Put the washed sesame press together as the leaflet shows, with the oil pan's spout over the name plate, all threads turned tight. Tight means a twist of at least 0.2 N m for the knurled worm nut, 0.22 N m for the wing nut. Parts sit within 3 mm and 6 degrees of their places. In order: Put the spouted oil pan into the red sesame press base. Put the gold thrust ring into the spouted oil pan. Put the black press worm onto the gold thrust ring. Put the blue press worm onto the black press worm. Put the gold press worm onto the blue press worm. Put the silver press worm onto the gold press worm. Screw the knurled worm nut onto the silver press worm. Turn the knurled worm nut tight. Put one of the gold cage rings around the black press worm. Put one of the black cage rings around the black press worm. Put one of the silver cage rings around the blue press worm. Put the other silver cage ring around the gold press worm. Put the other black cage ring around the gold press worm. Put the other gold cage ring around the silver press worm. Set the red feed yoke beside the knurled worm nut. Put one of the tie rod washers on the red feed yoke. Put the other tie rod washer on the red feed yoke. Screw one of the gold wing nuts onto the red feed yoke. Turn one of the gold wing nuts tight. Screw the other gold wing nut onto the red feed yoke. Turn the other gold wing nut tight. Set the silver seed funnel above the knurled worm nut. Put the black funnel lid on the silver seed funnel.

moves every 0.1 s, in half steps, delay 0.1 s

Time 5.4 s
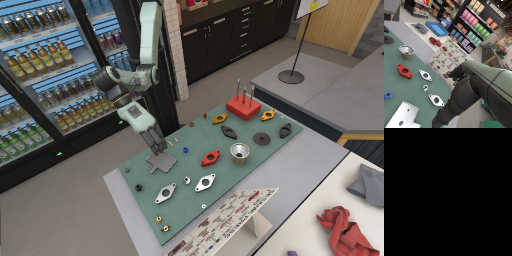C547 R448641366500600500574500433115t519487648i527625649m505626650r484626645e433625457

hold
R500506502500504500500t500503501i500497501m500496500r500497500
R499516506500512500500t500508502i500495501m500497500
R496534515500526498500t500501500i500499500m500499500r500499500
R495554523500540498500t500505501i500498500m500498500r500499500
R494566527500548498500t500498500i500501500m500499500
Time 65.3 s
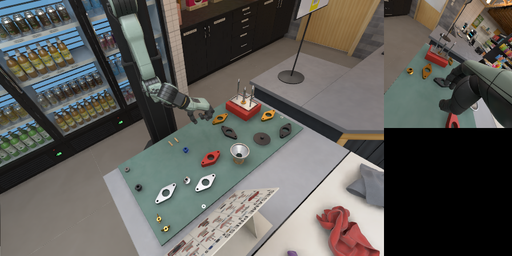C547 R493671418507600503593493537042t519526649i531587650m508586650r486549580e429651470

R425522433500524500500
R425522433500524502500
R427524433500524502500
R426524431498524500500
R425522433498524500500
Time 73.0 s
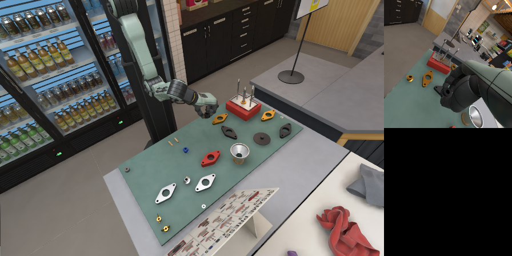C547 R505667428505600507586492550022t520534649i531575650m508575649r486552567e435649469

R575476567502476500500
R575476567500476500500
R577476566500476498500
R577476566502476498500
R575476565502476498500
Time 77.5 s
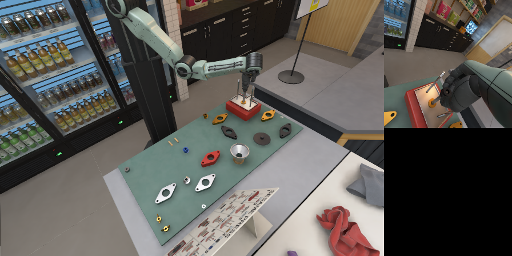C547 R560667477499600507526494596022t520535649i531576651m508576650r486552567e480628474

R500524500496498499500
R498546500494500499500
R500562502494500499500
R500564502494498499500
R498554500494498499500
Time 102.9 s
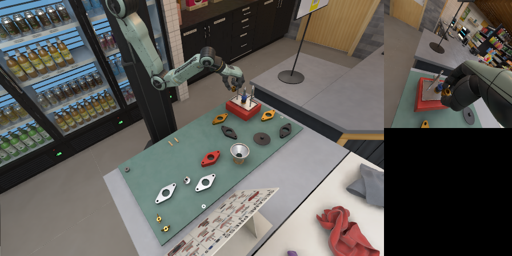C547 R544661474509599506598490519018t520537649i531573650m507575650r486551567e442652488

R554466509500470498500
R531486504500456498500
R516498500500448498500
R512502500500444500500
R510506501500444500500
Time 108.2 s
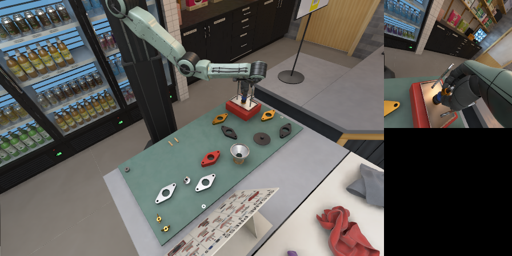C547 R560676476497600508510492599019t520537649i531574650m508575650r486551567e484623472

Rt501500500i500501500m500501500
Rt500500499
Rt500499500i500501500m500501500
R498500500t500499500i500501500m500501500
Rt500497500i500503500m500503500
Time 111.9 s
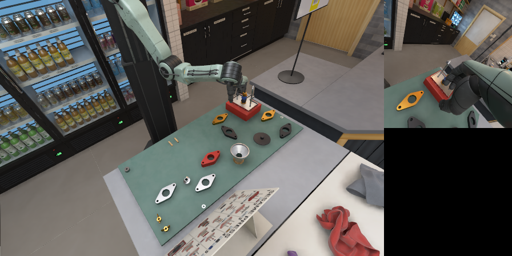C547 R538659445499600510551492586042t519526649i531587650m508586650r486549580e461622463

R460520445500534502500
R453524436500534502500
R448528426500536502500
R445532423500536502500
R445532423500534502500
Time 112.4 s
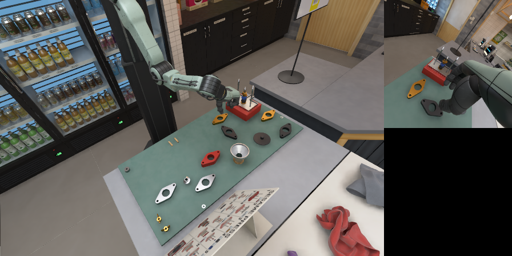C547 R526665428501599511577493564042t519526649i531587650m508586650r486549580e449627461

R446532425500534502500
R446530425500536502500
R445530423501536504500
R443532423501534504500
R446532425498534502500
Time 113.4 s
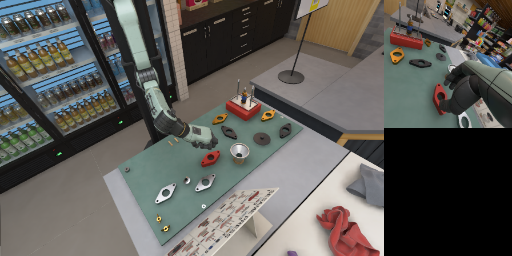C547 R495683385505599513600495501042t519526649i531587650m508586650r486549580e432628453

R448530424500536502500
R448530424500534502500
R450528426498532502500
R453526434499530504500
R465518450498524502500
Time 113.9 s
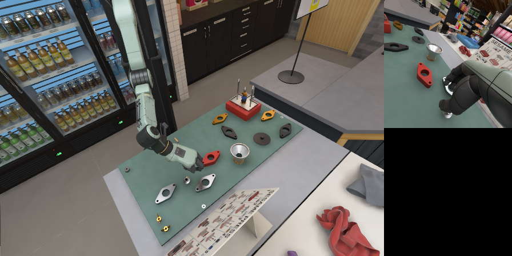C547 R480691364507599512595497468042t519526649i531587650m508586650r486549580e427624445

R480512468498516502500
R492506485
hold
hold
hold
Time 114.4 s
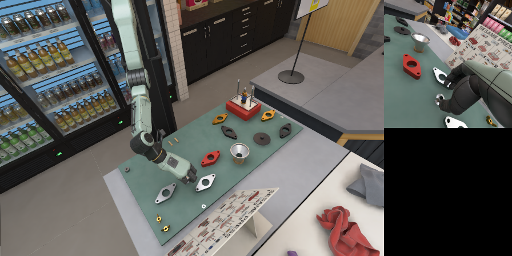C547 R475694356507599511590498456042t519526649i531587650m508586650r486549580e425622441

hold
R500512500
R502526500500502498500
R502542498
R500550498500502500500
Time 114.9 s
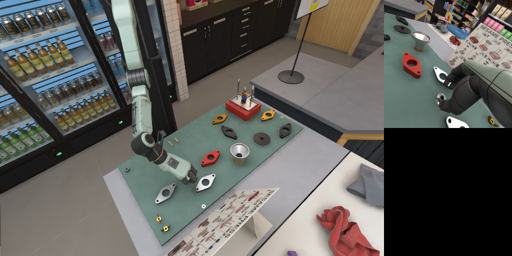C547 R475697356508599511589498455042t519526649i531587650m508586650r486549580e425621441

R500542498
R500528500
R500512500
hold
hold
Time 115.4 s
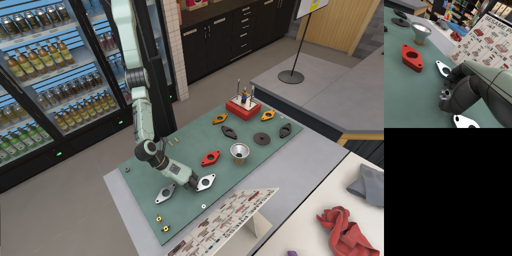C547 R475707356508599511589498455042t519526649i531587650m508586650r486549580e426618437

Rt500502500i500498500m501498500
Rt500506500i500495500m501495500
Ri500495500m500495500
Rt500505500i500494500m500495500
Rt500504500i500494500m500495500
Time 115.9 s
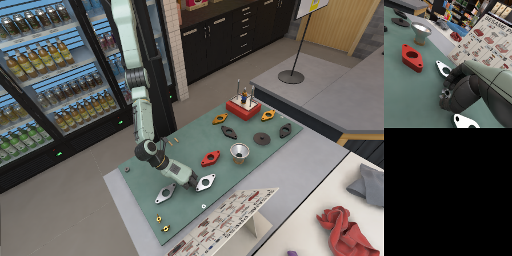C547 R475707356508599511589498455033t519530649i531582650m508582650r486549580e426618437

Rt500504500i500494500m500495500
Rt500504500i500494500m500495500
Rt500504500i500494500m500495500
Rt500502500i500499500m500499500
Rt500504499i499498499m500498499
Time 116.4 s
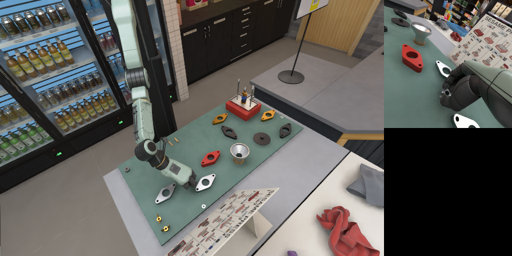C547 R475706356508599511589498455021t520535649i531574651m508575650r486549580e426618437

Rt501509497i499496498m500497498r500500497
Rt501512497i499494498m499495498r500500496
Rt501511497
R500500500t501511497i499494498m500494498r500500497
Rr500500497
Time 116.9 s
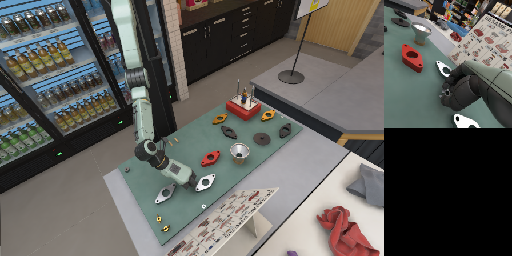C547 R475707356508599511589498455019t520537648i531574650m508575650r486549576e426618437

Rr500500497
Rr500501497
R500498500r500501497
R500486500
R502472502r500501497
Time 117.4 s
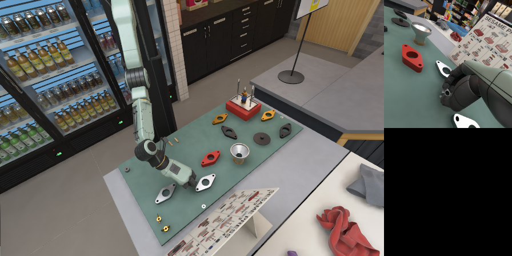C547 R475706356508599511589498455018t520537648i531573650m508575650r486549571e426618437

R507456509
R513444519
R518446528500494500500r500501499
R525460539500482500500
R537470550502472500500
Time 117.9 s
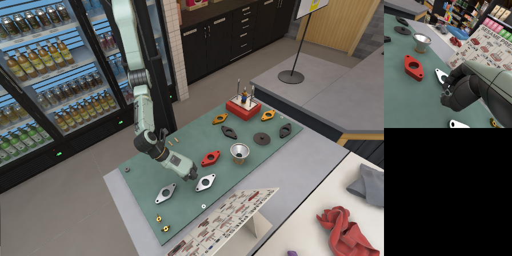C547 R478694359508599510590498456018t520537648i531573650m508575650r486551568e426624445

R549470564502468500500
R554468575500468500500
R557466579500468500500
R557464579502468500500
R557466579502468500500
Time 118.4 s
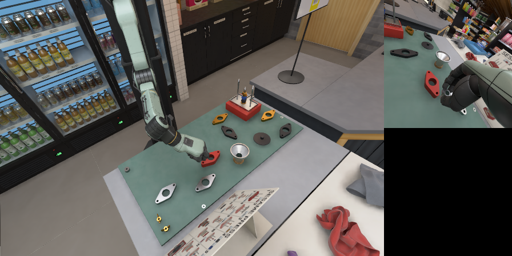C547 R490685377504599511599498483018t520537648i531573650m508575650r486551568e430628453

R557468579502466500500
R557468579502466500500
R557466577502468500500
R557466579504468499500
R557464579504468499500
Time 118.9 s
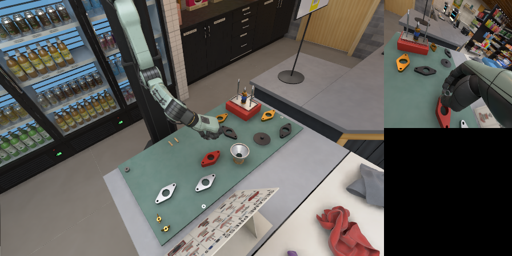C547 R506676399500599511599498514018t520537648i531573650m508575650r486551568e436630459

R557464577502468500500
R557466579502468500500
R557466579502468500500
R557466579502468500500
R557466579502468500500
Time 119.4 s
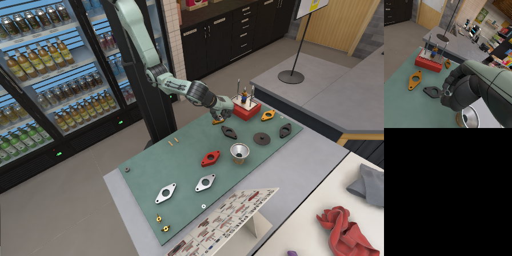C547 R521666421496599512590498543018t520537648i531573650m508575650r486551568e445629462

R557466577502468498500
R552470572502466498500
R547476566500466500500
R542480559500466500500
R542486559502468500500
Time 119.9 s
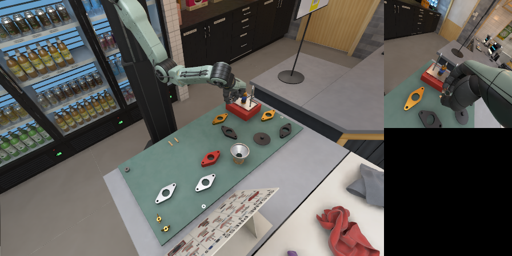C547 R536658442493599510572498569018t520537648i531573650m508575650r486551568e457624464

R547490568502474500500
R555492579502478500500
R559498583500476500500
R557506581500474498500
R555512577502474498500
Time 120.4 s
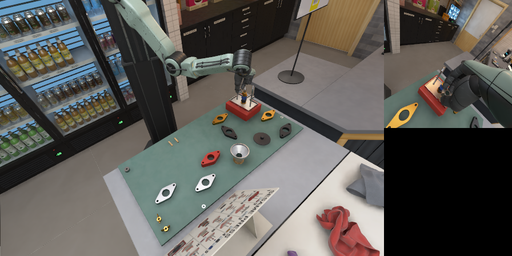C547 R550656462490599508551499586018t520537648i531573650m508575650r486551568e471618469

R547514566502476498500
R530510546500482498500
R518504526500490498500
R507500509
hold
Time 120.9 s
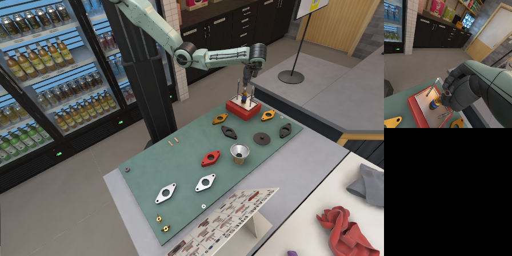C547 R561659478489599506533498594018t520537648i531573650m508575650r486551568e482611474

hold
hold
hold
hold
hold
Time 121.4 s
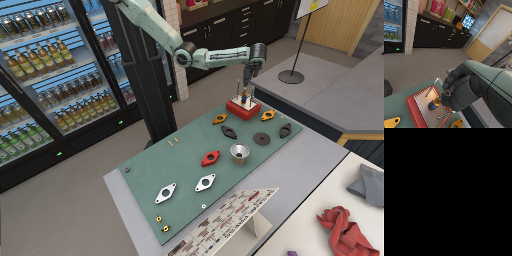C547 R561659478490599506533498594018t520537648i531573650m508575650r486551568e481611474

R498500500
R498504500
R500508500
R500508502
R500508502
R500510500500502500500
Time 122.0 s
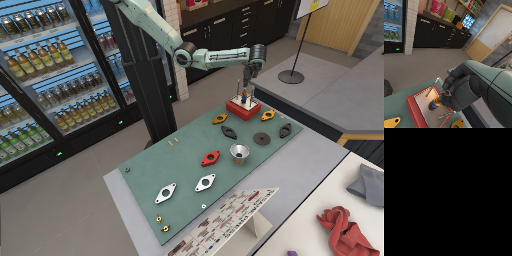C547 R561660478490599506533498594018t520537648i531573650m508575650r486551568e481611474

R500510500
R498510500
R498510500
R500510500
R500510500
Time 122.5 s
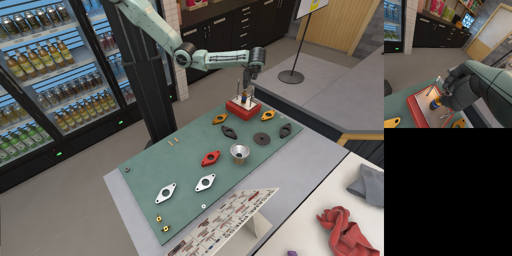C547 R560663478489599506534498594018t520537648i531573650m508575650r486551568e481612475

R500508500
R500508500
R500508500
R500508500
R500506500
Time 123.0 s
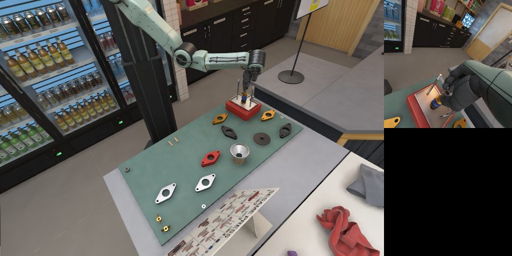C547 R561666478490599506534498594018t520537648i531573650m508575650r486551568e481612475

R500504500
hold
hold
R498502500500496500500
R498506500500494500500
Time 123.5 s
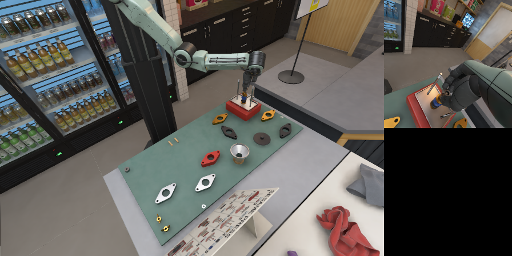C547 R561667478490599506534498594018t520537648i531573650m508575650r486551568e481612475

R500508500500492500500
R500512500500490500500
R500514500
R500512500
R498506500
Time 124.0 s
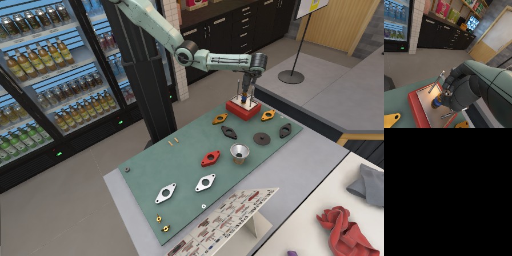C547 R561670478489599506528498596018t520537648i531573650m508575650r486551568e483610474

R498502500
hold
R500500500
Rt501509498i499496499m499496498
Rt500503500i500499500m500498500
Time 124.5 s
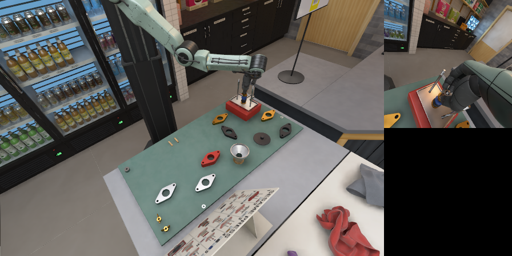C547 R561671478489599505528498596018t520537648i531573650m508575650r486551568e483610474

Rt500499500i500501500m500501500
hold
Rt500499500i500501500m500501500
Ri500501500m500501500
Rt500497500i500503500m500503500
Rt500493500i500507500m500507500r500499503
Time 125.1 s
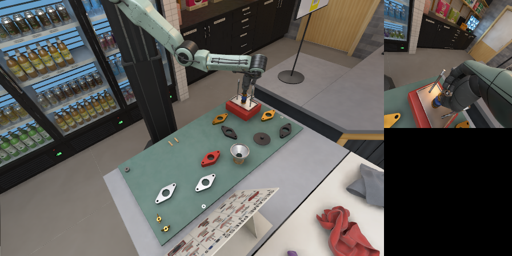C547 R561671478489599505528498596023t519534649i531576650m508577650r486551568e483610474

Rt500492500i500510500m500509500r500498507
Rr500497508
Rr500499507
Rr500500505
Ri499500500r500500503
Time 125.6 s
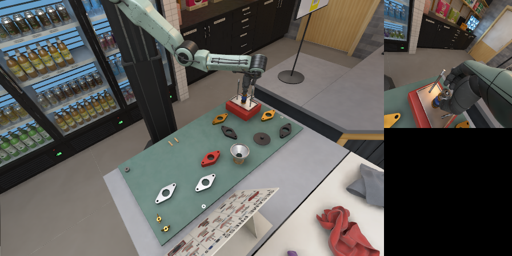C547 R561671478489599505528498596041t519526649i531586650m508586650r486549577e483610474

hold
hold
R500484500t500499500i500501500m500501500
R500464498
R497438496
R490420489
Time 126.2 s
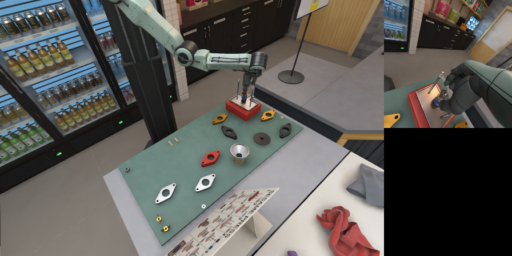C547 R561667478489599505528498596042t519525649i530587650m508587650r487548579e483610474

R473434465500510500500
R454460440500522500500
R439484423500528500500
R434496414500530500500
R430504416500530500500
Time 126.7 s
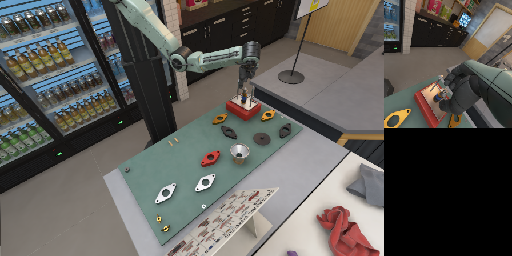C547 R552653466492599506541498591043t519525649i531587650m508587650r487548579e474616470

R429508421498526500500
R424512425498522500500
R420514432498522500500
R426516443498526500500
R431516453496532503500
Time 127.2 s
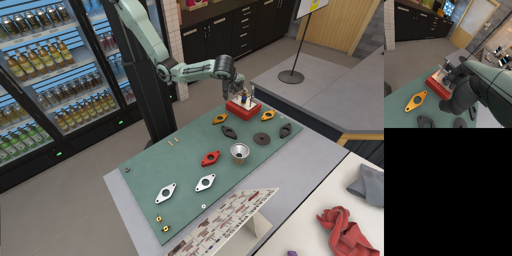C547 R531655445495600507562498578043t519525649i531587650m508587650r487548579e456625465

R426522457496534503500
R418526456496534501500
R411528455496532501500
R407528456498530502500
R407528454498530502500
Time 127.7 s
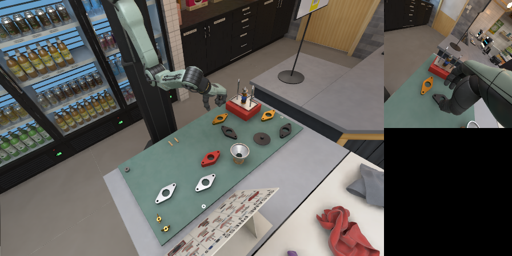C547 R509661432497600506584499555043t519525649i531587650m508587650r487548579e438634470

R407530454496530503500
R407530454496530503500
R409528456496530503500
R409528456496530503500
R407530454496530503500
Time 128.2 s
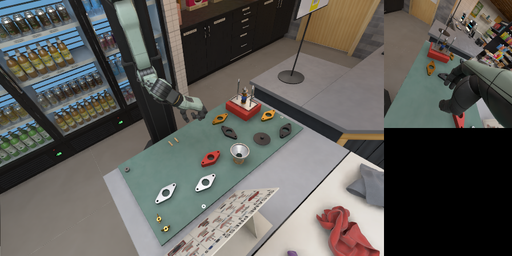C547 R484669419498600505596501528043t519525649i531587650m508587650r487548579e424638477

R407530452496532501500
R407530454496532501500
R409528454496530503500
R409528454497530504500
R407530454496530503500
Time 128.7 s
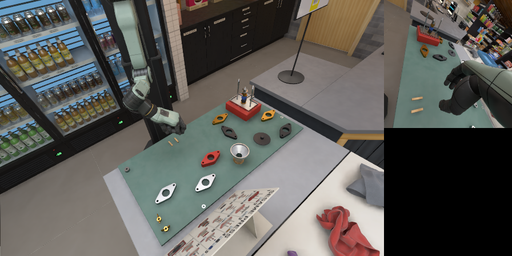C547 R458677406500600503600501498043t519525649i531587650m508587650r487548579e416640482

R407530454496530503500
R409528454496530503500
R409528452496530503500
R407530452496532503500
R407530452496532503500
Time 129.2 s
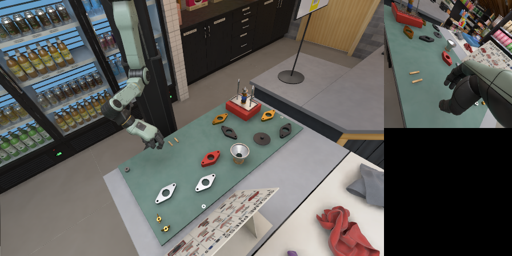C547 R432685393500600501595501468043t519525649i531587650m508587650r487548579e412640482

R409528454496530503500
R409526452496530503500
R411528453496530503500
R418526456496528503500
R439518468496520503500
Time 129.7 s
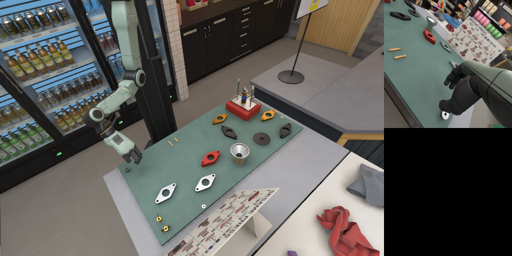C547 R407693380500600499581500442043t519525649i531587650m508587650r487548579e406638476

R461510479496512503500
R483506490499506504500
hold
hold
hold
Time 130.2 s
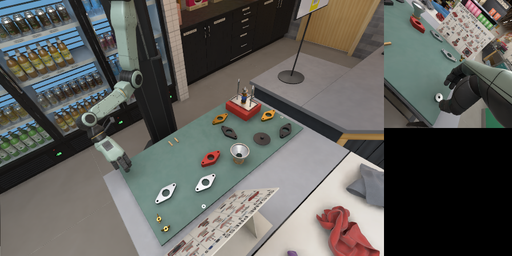C547 R397696375498600498574500433043t519525649i531587650m508587650r487548579e403637473

hold
R500512498
R498526498
R498542498
R500550498
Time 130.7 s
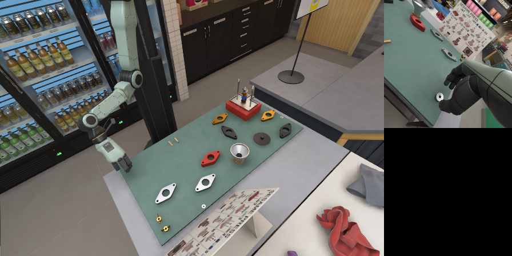C547 R397699375498600498574500433043t519525649i531587650m508587650r487548579e403637473

R500542500
R500528500
R500514502
hold
Ri500501500
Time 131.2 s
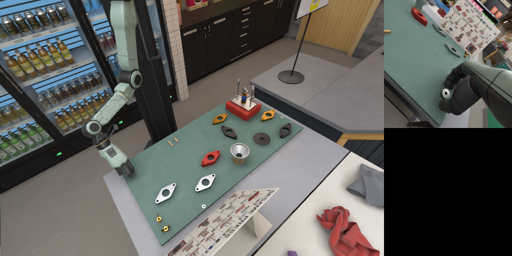C547 R397708375498600498574500433043t519525649i531587650m508587650r487548579e402637472

Rt501500500
Rt501502500i500499500m500498500
Rt501505500i500496500m500494500
hold
Rt500505500i500495500m500494500
Rt500505500i500495500m500494500
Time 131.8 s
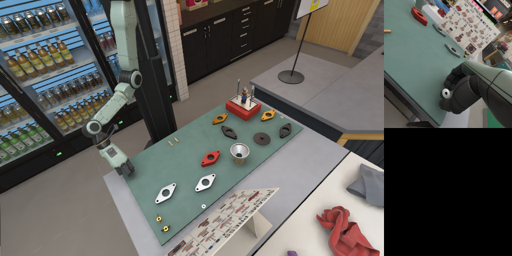C547 R397708375498600498574500433036t519528649i531585650m508581650r487548579e403637472

Rt500505500i500495500m500494500
R500504502500500500500t500506500i500494500m500494500
Rt500505500i500493500m500494500
Rt500506499i500493499m500494499
Rt500501499i500493499m500494499
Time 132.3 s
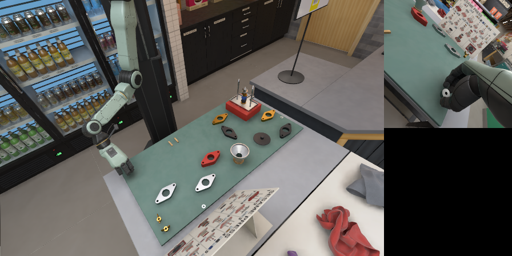C547 R397707375498600497574500433024t519533649i531580651m508572650r487548579e403637472

Ri500493499m500499499
hold
Ri500496500
Rt501505500i499500500m500497500
Rt501509498i499498499m500495499r500500497
